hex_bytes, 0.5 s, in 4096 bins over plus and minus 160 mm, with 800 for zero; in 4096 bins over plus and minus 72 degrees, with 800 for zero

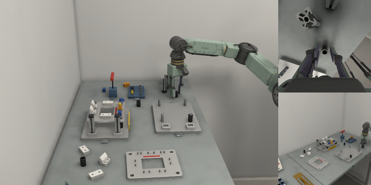R 182 638 1458, 0 100 0, 89 0 45, 34. Base. Camera 669, 0 40 92, 100 1 0

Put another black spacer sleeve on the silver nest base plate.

800800800800800800FF7800800800
